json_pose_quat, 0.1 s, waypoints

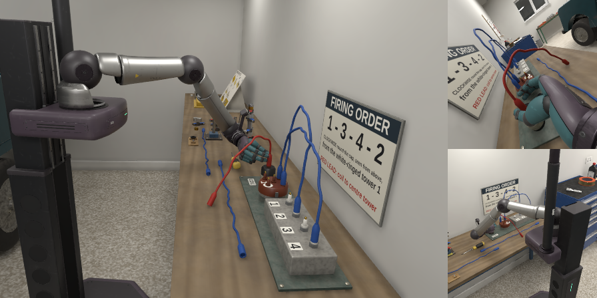R 648 194 910, 88 -38 -30, -38 -92 4, 29, tips 15 25 124, 24 69 125, 7 69 126, -10 40 64, -21 38 58. Base. Camera 524 -989 1329, -3 95 -32, 100 5 5
{"arm": {"position": [0.648, 0.194, 0.910], "rotation": [0.131, 0.793, -0.146, 0.577], "gripper": 0.029, "thumb": [0.015, 0.025, 0.124], "index": [0.024, 0.069, 0.125], "middle": [0.007, 0.069, 0.126], "ring": [-0.010, 0.040, 0.064], "little": [-0.021, 0.038, 0.058]}, "base": [0.000, 0.000, 0.000]}

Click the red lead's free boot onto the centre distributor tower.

{"arm": {"position": [0.593, 0.193, 0.937], "rotation": [0.134, 0.824, -0.079, 0.544], "gripper": 0.030, "thumb": [0.015, 0.024, 0.124], "index": [0.024, 0.070, 0.125], "ring": [-0.010, 0.040, 0.066], "little": [-0.021, 0.038, 0.059]}, "base": [0.000, 0.000, 0.001]}
